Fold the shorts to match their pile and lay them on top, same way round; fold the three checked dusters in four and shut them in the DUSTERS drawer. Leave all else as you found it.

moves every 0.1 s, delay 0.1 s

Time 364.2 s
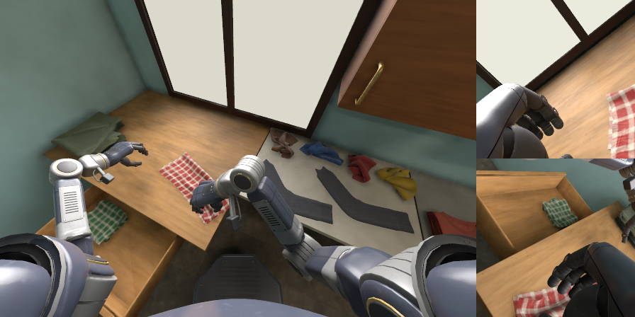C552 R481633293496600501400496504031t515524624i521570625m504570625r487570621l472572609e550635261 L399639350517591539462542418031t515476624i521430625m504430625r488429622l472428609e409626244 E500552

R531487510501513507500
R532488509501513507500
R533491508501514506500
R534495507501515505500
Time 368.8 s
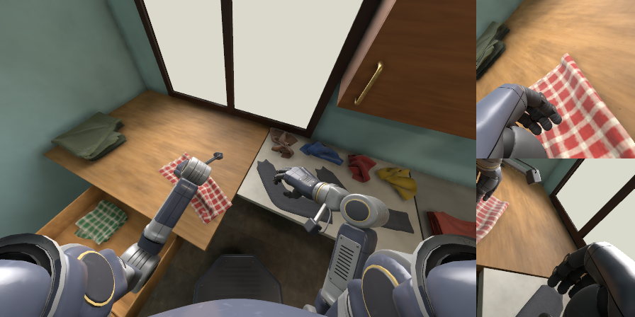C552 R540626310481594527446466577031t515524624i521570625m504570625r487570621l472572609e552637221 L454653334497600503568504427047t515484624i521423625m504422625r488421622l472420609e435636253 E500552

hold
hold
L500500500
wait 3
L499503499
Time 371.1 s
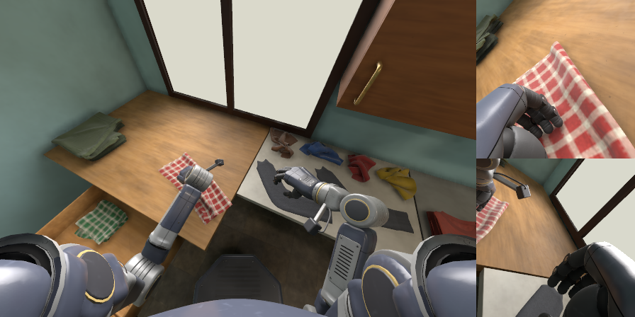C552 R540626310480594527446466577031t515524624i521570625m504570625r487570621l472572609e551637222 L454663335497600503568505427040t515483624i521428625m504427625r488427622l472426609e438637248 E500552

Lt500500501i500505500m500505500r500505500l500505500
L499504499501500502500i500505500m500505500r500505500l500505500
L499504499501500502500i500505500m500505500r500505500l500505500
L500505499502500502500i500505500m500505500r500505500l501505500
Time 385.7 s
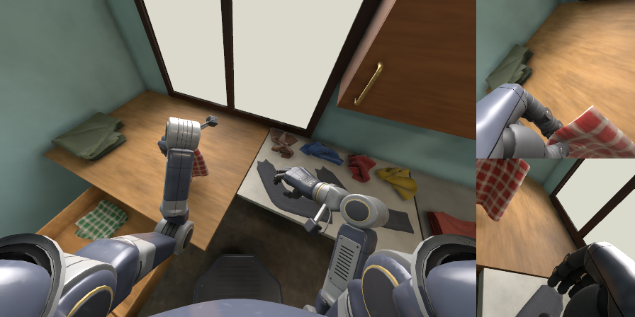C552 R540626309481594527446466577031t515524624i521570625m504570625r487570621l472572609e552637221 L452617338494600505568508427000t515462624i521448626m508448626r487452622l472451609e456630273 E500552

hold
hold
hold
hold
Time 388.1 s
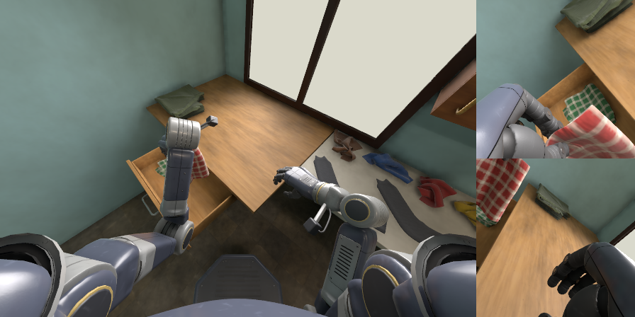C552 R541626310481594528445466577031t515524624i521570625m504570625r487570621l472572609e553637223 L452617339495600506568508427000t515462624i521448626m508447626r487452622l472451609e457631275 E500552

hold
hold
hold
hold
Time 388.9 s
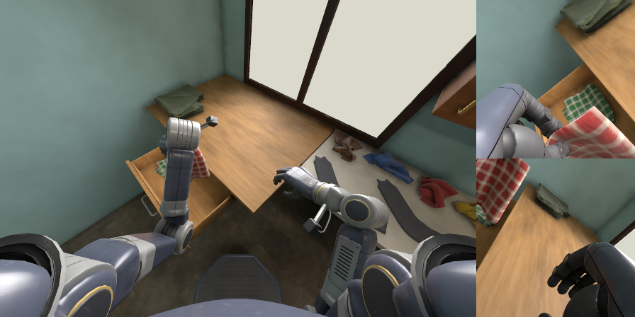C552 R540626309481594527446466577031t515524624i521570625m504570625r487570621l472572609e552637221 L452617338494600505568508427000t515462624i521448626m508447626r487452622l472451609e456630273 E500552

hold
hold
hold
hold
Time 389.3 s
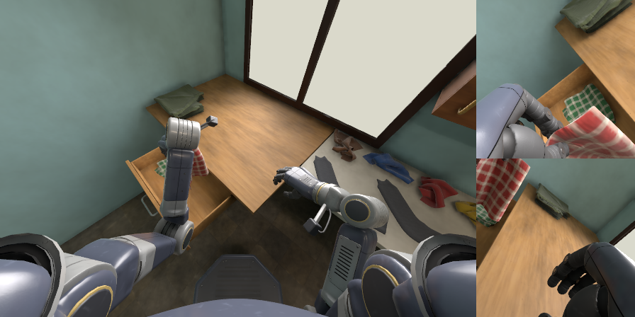C552 R540626309481594527446466577031t515524624i521570625m504570625r487570621l472572609e552637221 L452617338494600505568508427000t515462624i521448626m508447626r487452622l472451609e456630273 E500552

hold
L500499497500503500500
L501500496500507500500
L501501495500511500500
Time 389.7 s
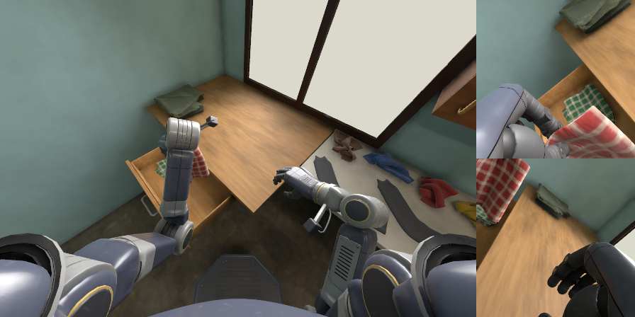C552 R540626309481594527446466577031t515524624i521570625m504570625r487570621l472572609e552637221 L452617338494600505567508426000t515462624i521448626m508447626r487452622l472451609e456631273 E500552

L501501494500514500500
L501500494500515500500
L501501493500515500500
L501501493500515499500
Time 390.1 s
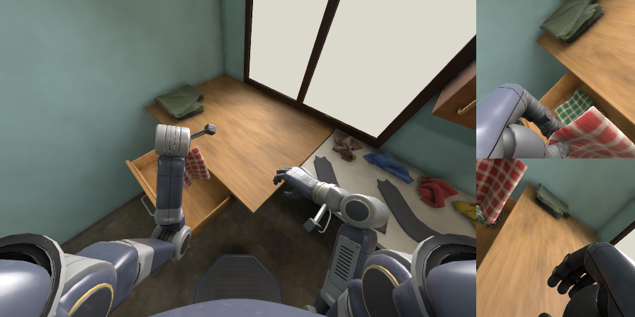C552 R540626309481594527446466577031t515524624i521570625m504570625r487570621l472572609e552637221 L453618336495600506551508414000t515462624i521448626m508447626r487452622l472451609e454633269 E500552

L501501494500515499500
L502501494500515500500
L502501493500515500500
L501501494500515500500
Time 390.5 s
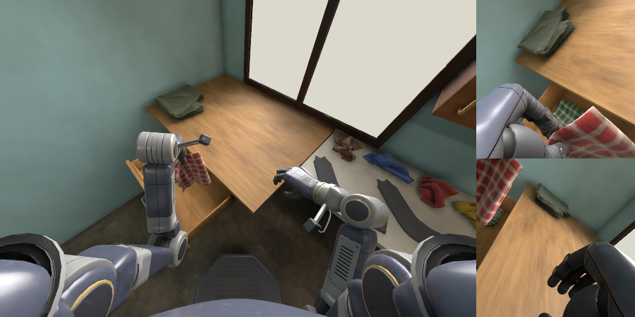C552 R540626309481594527446466577031t515524624i521570625m504570625r487570621l472572609e552637221 L453618333497600507529507405000t515462624i521448626m508447626r487452622l472451609e453634265 E500552

L501501494500515500500
L502501494500515500500
L501501494500515500500
L501501493500515499500
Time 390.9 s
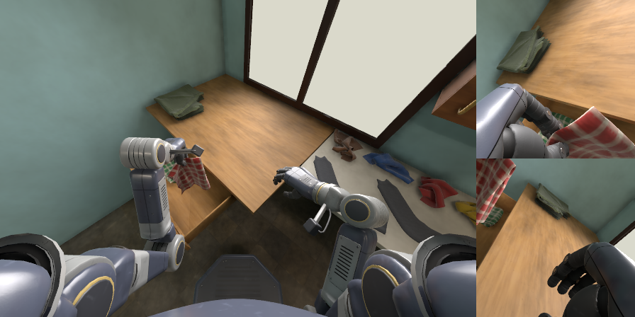C552 R540626310481594527446466577031t515524624i521570625m504570625r487570621l472572609e552637221 L454619331499600507506507400000t515462624i521448626m508447626r487452622l472451609e451635262 E500552

L501501493500515499500
L502501494500515500500
L502501494500515500500
L502501494500515500500
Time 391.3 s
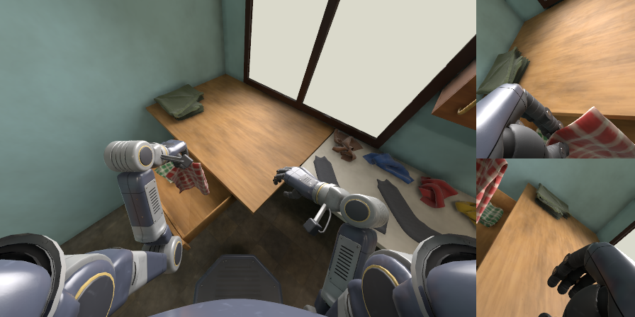C552 R540626310481594527446466577031t515524624i521570625m504570625r487570621l472572609e552637221 L455620329501600507483507402000t515462624i521448626m508447626r487452622l472451609e450636261 E500552

L502501494500515500500
L501501494500515500500
L501501494500515500500
L501501494499515500500
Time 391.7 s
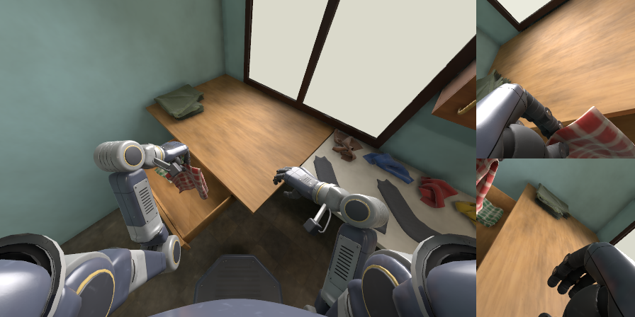C552 R540626310481594527446466577031t515524624i521570625m504570625r487570621l472572609e552637221 L456621326502600507460507408000t515462624i521448626m508447626r487452622l472451609e449636261 E500552

L502501493499516500500
L502501493500515499500
L502501494500514499500
L501501495500512500500
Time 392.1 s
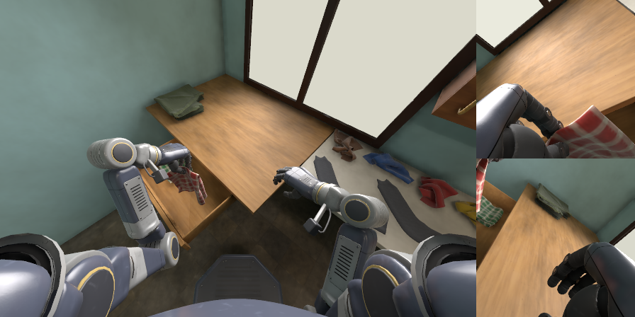C552 R540626309481594527446466577031t515524624i521570625m504570625r487570621l472572609e552637221 L457621324504600506440507420000t515462624i521448626m508447626r487452622l472451609e447635262 E500552

L500500496500509500500
Le495499501
hold
L501499499500500500500
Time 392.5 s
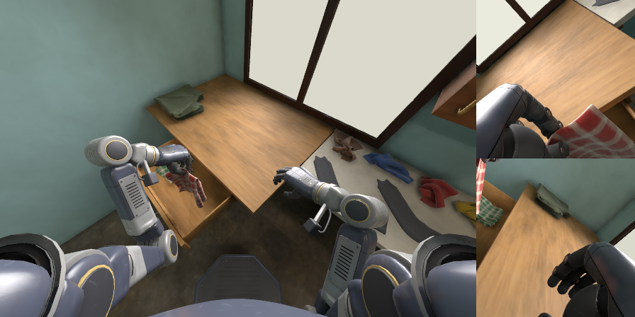C552 R540626309481594527446466577031t515524624i521570625m504570625r487570621l472572609e552637221 L457622322505600505430507429000t515462624i521448626m508447626r487452622l472451609e446635263 E500552

L501499499
hold
hold
hold
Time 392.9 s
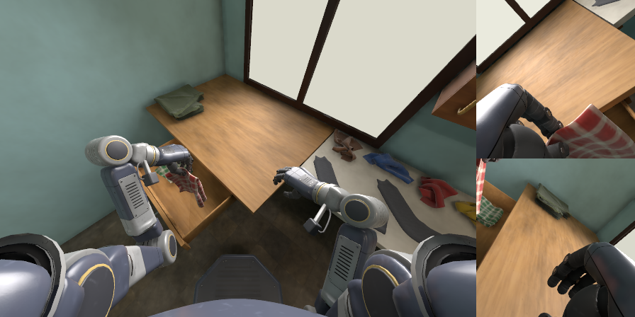C552 R540626309481594527446466577031t515524624i521570625m504570625r487570621l472572609e552637221 L457622322505600505430507429000t515462624i521448626m508447626r487452622l472451609e445635263 E500552

hold
hold
hold
hold
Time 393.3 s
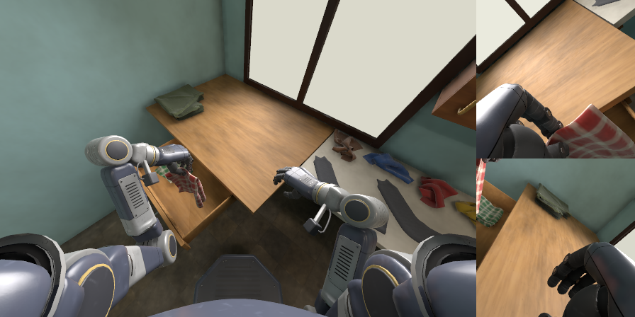C552 R540626309481594527446466577031t515524624i521570625m504570625r487570621l472572609e552637221 L457622322505600505430507429000t515462624i521448626m508447626r487452622l472451609e445635263 E500552

L500500499
hold
hold
hold
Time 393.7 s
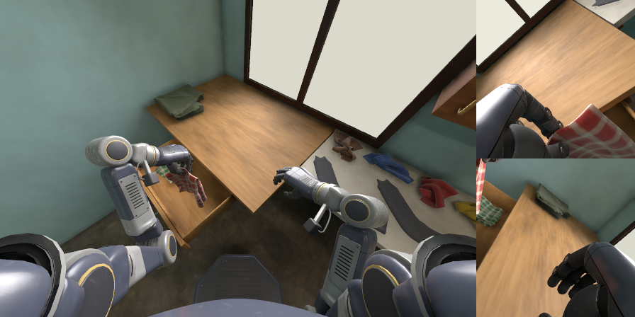C552 R540626309481594527446466577031t515524624i521570625m504570625r487570621l472572609e552637221 L457622322505600505430507429000t515462624i521448626m508447626r487452622l472451609e445635263 E500552

hold
hold
hold
hold
L498504497
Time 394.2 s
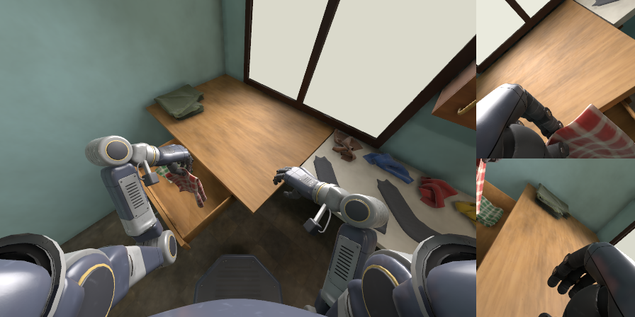C552 R540626309481594527446466577031t515524624i521570625m504570625r487570621l472572609e552637221 L457622322505600505430507429000t515462624i521448626m508447626r487452622l472451609e445635263 E500552

L494510494
L490517490500500501500
L488522487
L487523486
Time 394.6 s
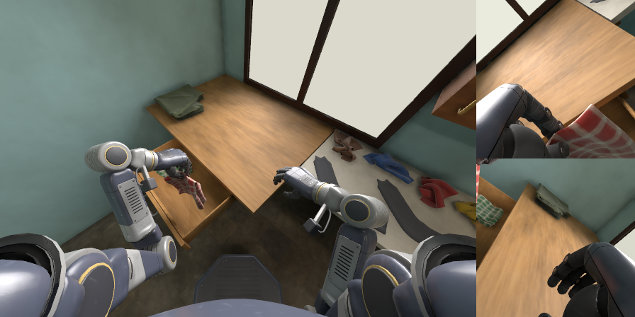C552 R540626309481594527446466577031t515524624i521570625m504570625r487570621l472572609e552637221 L454626320504600505430506429000t515462624i521448626m508447626r487452622l472451609e446636257 E500552

L486523487
L487524487499500501500
L487524487
L490522489
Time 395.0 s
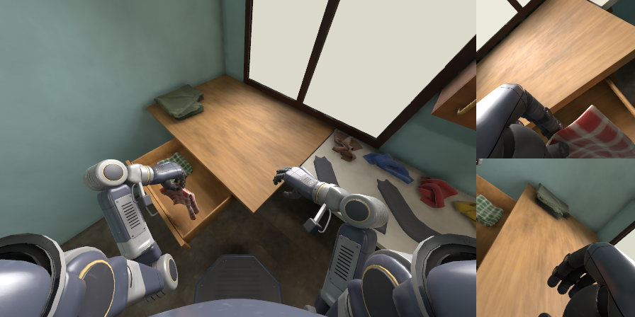C552 R540626310481594527445466577031t515524624i521570625m504570625r487570621l472572609e552637221 L449637314504600504430506429000t515462624i521448626m508447626r487452622l472451609e449639246 E500552

L492520491499500501500
L493519492
L494519494
L497519496500500501500
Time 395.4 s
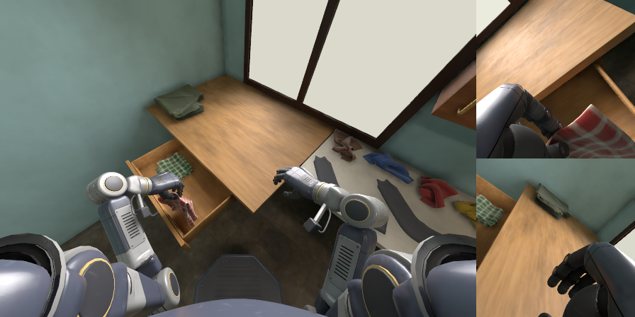C552 R540626310481594527446466577031t515524624i521570625m504570625r487570621l472572609e552637221 L444647310503600503430504429000t515462624i521448626m508447626r487452622l472451609e452639238 E500552

L500518499
L504517502
L506516505
L507515507
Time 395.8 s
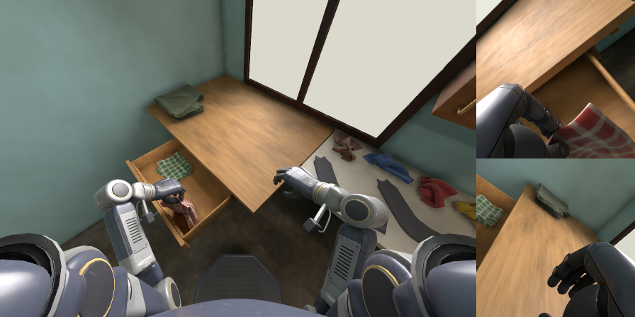C552 R540627310481594527446466577031t515524624i521570625m504570625r487570621l472572609e552637222 L444655310502600503430503429000t515462624i521448626m508447626r487452622l472451609e454639233 E500552

L508515507
L509515507
L509515507
L508514507500500500500
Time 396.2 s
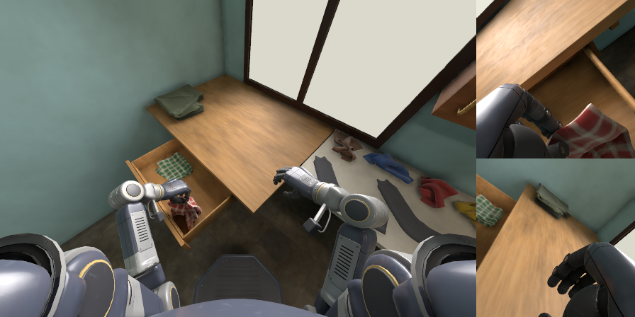C552 R540627310481594527446466577031t515524624i521570625m504570625r487570621l472572609e552637222 L448662314502600502430503429000t515462624i521448626m508447626r487452622l472451609e454639231 E500552

L508514507
L509514508
L509514508
L509514508
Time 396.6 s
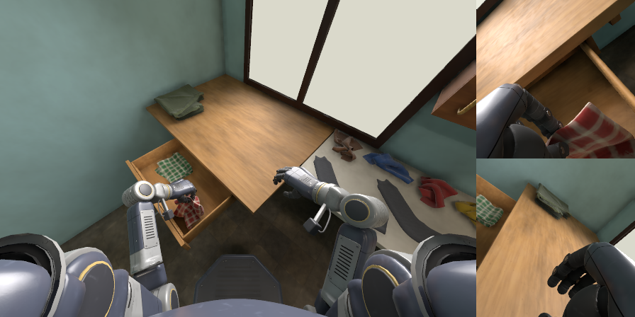C552 R540627310481594527446466577031t515524624i521570625m504570625r487570621l472572609e552637222 L451669317502600502430503429000t515462624i521448626m508447626r487452622l472451609e454639231 E500552

L509514508500500501500
L508514508
L509514507
L509514507499500500500
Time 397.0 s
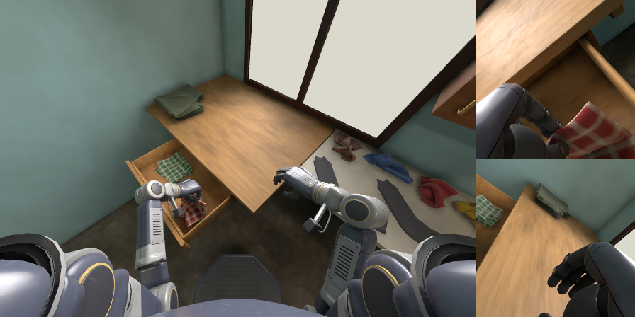C552 R540626310481594527446466577031t515524624i521570625m504570625r487570621l472572609e552637221 L455676321501600502430502429000t515462624i521448626m508447626r487452622l472451609e453639232 E500552

L508514508
L508513508500500501500
L508513507
L508512507
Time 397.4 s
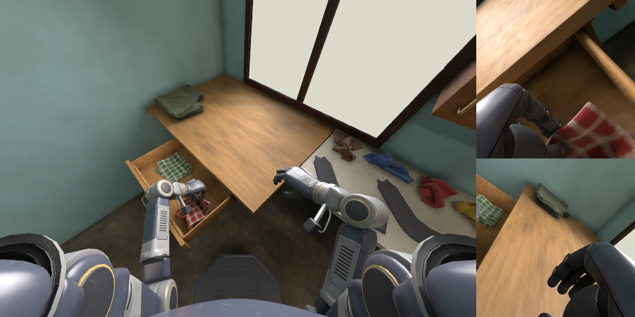C552 R540626310481594527446466577031t515524624i521570625m504570625r487570621l472572609e552637221 L459682325501600501430501429000t515462624i521448626m508447626r487452622l472451609e452639234 E500552

L508512507500500501500
L506509505
L504506503
L503503501
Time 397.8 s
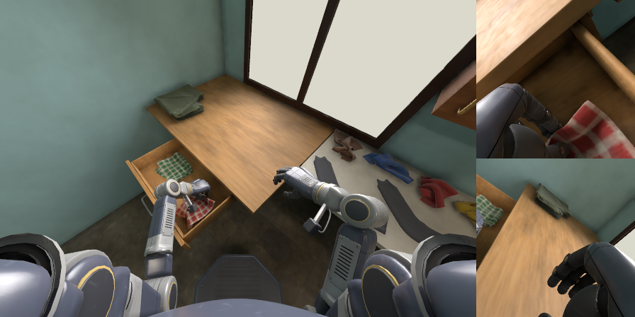C552 R540626310481594527446466577031t515524624i521570625m504570625r487570621l472572609e552637221 L462688328500600500430500429000t515462624i521448626m508447626r487452622l472451609e451639236 E500552

L501501500
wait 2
Lt504465482
Lt503476489i499512494m497505496r500494501l498494501
Lt501500498i500490500m498490499r499486501l498483502
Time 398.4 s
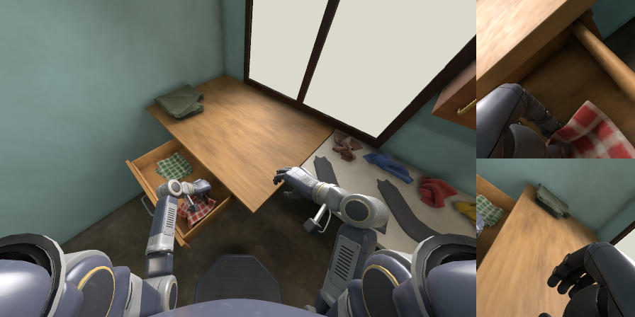C552 R540626310481594527446466577031t515524624i521570625m504570625r487570621l472572609e552637221 L463689329500600500430500429000t515462624i521448626m508447626r487452622l472451609e451639237 E500552

Lt500517501i499480500m498480500r499478500l500475500
Lt500523501i499480500m499484499r500479500l501481499
Li499483499m498485500r501486499
Lt500509500i500493499m499493499r501493499l501494499
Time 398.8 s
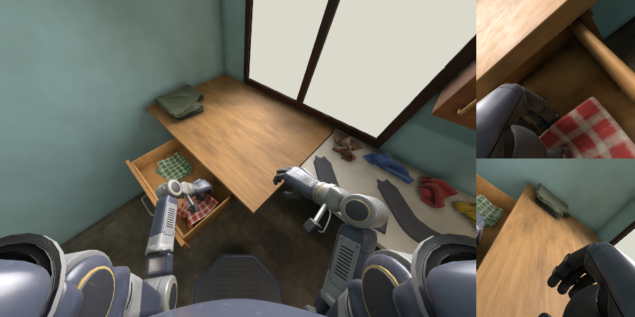C552 R540626310481594527446466577031t515524624i521570625m504570625r487570621l472572609e552637221 L463689329500600500430500429027t515473624i521432626m505431626r486432622l471429610e451639237 E500552

Lt500501500
Ll501497500
hold
hold
hold
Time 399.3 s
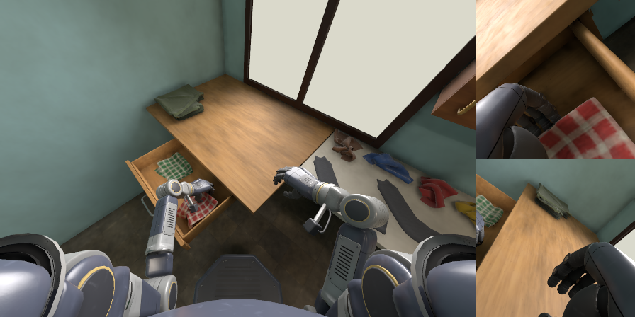C552 R540626310481594527446466577031t515524624i521570625m504570625r487570621l472572609e552637221 L463689329500600500430500429042t515481624i521425625m504424625r487425621l472423609e451639237 E500552

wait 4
L500497500
L500493501
L500489503
L500487504
L500486504
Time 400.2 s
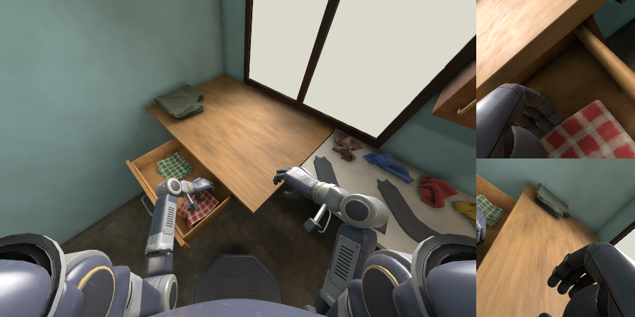C552 R540626310481594527446466577031t515524624i521570625m504570625r487570621l472572609e552637221 L463686330500600500430500429042t515481624i521425625m504424625r487425621l472423609e451639237 E500552

L500485504
L500484504
L499481503
L497477502
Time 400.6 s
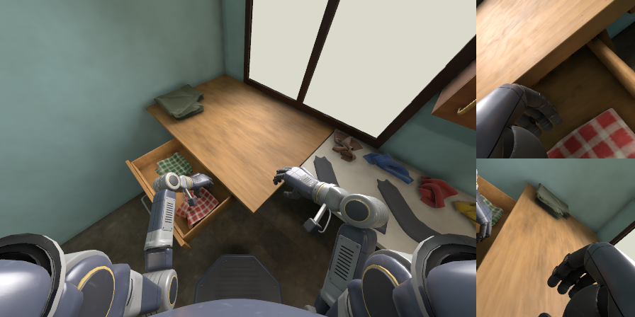C552 R540626310481594527446466577031t515524624i521570625m504570625r487570621l472572609e552637221 L463680332500600500430500429042t515481624i521425625m504424625r487425621l472423609e451639240 E500552

L496473501
L497472501
L497472501
L496473502499500500500
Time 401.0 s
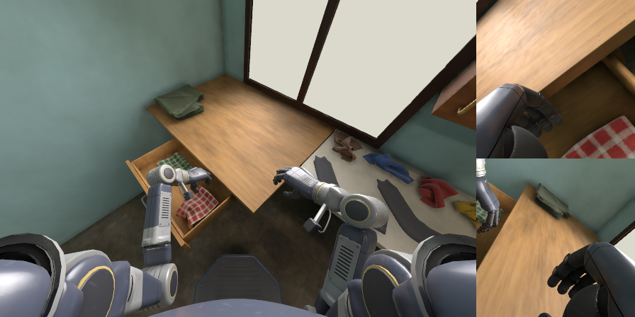C552 R540626310481594527446466577031t515524624i521570625m504570625r487570621l472572609e552637221 L461668333500600501430500429042t515481624i521425625m504424625r487425621l472423609e450639244 E500552

L495472504
L494472509
L493472514
L493472516
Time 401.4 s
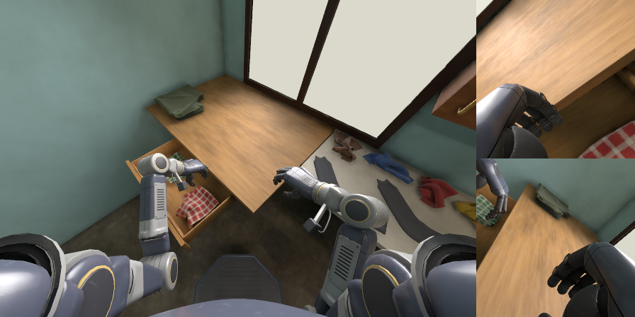C552 R540626310481594527446466577031t515524624i521570625m504570625r487570621l472572609e552637221 L459656335500600500430500429042t515481624i521425625m504424625r487425621l472423609e448638251 E500552

L492472516
L492472516
L492473515
L494478512
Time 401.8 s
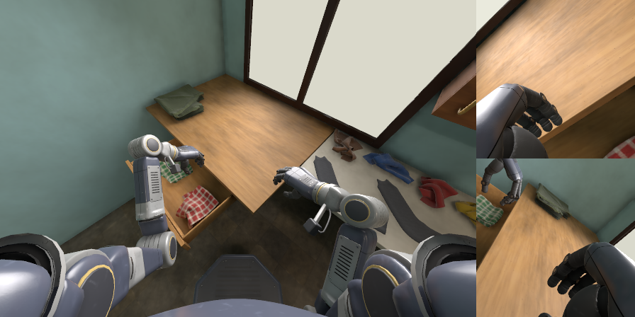C552 R540626309481594527446466577031t515524624i521570625m504570625r487570621l472572609e552637221 L456644343500600500430500429042t515481624i521425625m504424625r487425621l472423609e445634264 E500552

L496484508
L498492504
hold
hold
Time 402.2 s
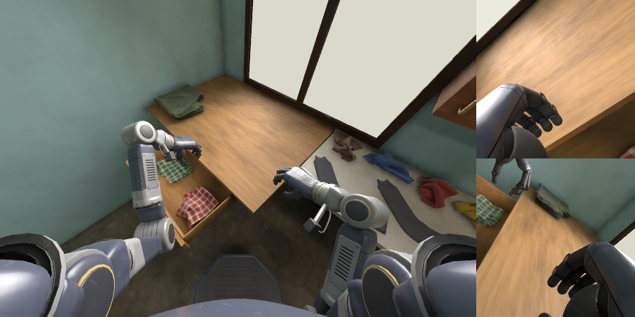C552 R540626309481594527446466577031t515524624i521570625m504570625r487570621l472572609e552637221 L453637347500600500430500429042t515481624i521425625m504424625r487425621l472423609e444631271 E500552

hold
Lt500503501i500496501m500499501r500501500
L500499499t499513502i501488502m500491502r501512495l501505499
Lt500523501i502477501m501480502r502531476l504525491
Lt500526498i502477499m502474500r503534456l507539470
Lt500519497m502478499r502520457l505530458
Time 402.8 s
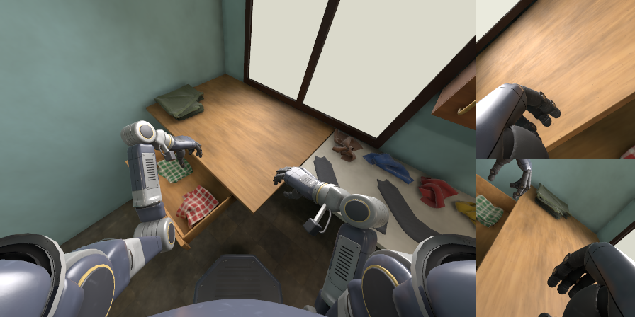C552 R540626309481594527446466577031t515524624i521570625m504570625r487570621l472572609e552637221 L453637347500600500430500429074t515498626i522407627m504411627r488448607l475439605e443631271 E500552

Li501491497r501506472l502513461
Li501495499m501495499l501502481
Ll501500495
L500500499t500497501i500507501m500504499r500499496l500500497
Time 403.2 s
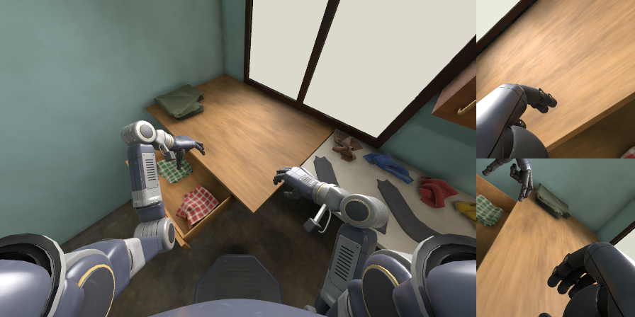C552 R540626309481594527446466577031t515524624i521570625m504570625r487570621l472572609e552637221 L453637347500600500430500429096t515512623i524394624m506394626r490461570l479462563e443631271 E500552

L501501498t500488502i500516502m500512500r500499496l500499497
L501503496t500484501i500515501m500512500
L502505494i500512500m500512500
L502507493t500491500i500510500m500512500
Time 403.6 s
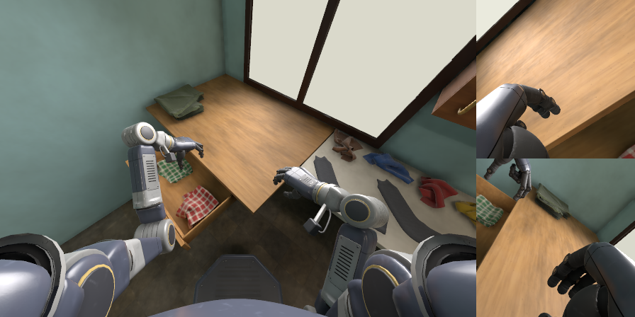C552 R540626309481594527446466577031t515524624i521570625m504570625r487570621l472572609e552637221 L454638346500600500430500429077t515499625i524410626m506405625r490460566l479461560e444632270 E500552

L503508493501500499500t500488500i500511500m500512500
L503508494t500486500i500511500m500512500
L502507493i500510500m500512500
L502507493t500491500i500505500m500507500
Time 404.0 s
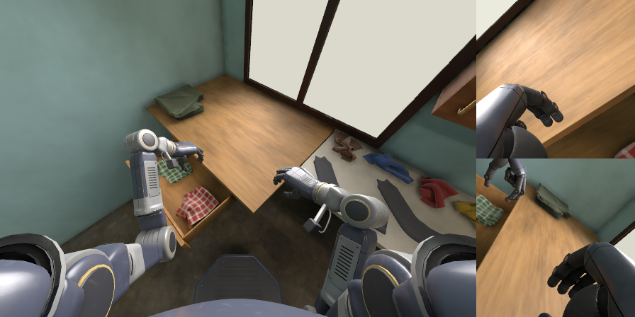C552 R540626309481594527446466577031t515524624i521570625m504570625r487570621l472572609e552637221 L455641343501600501430501429049t515485625i524423626m506419625r490460566l479461560e445634266 E500552

L503508493t500498500i500503500m500505500
L503508493t500497500m500503500
L503508493i500503499
L502507493t501493499i500505499m500504499r500500498l500500498
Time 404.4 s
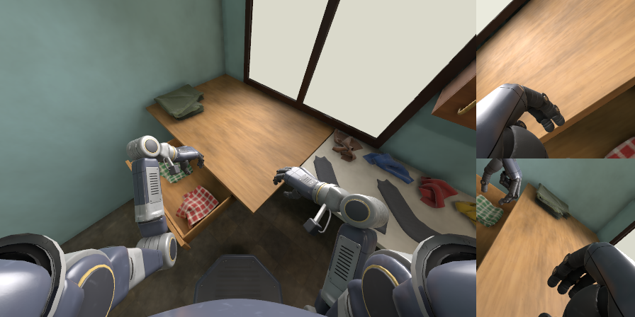C552 R540626309481594527446466577031t515524624i521570625m504570625r487570621l472572609e552637221 L456645341501600501430501429038t515480625i524427626m506427625r490460566l479461560e446635262 E500552

L502507493501500499500t500499500i500501500m500501500r500500499l500500499
L502507493i500498500l500500501
L503508492r500500501l500500501
L503507493m500499500
